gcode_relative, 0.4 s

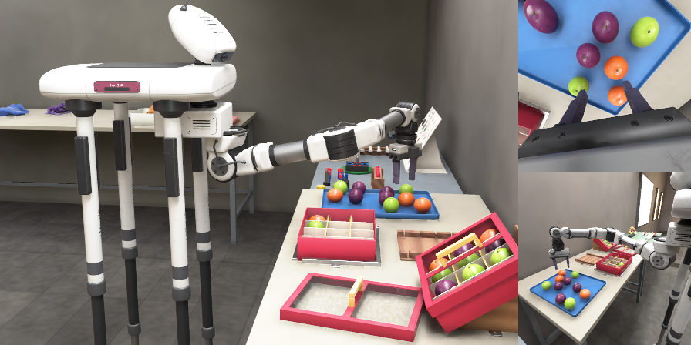R 798 215 961, 0 0 -100, 73 69 0, 65. Base. Camera 595 -1858 1481, -13 96 -24, 99 14 -1

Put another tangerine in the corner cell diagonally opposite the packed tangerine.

G91 G1 X47.6 Y-23.4 Z-23.8
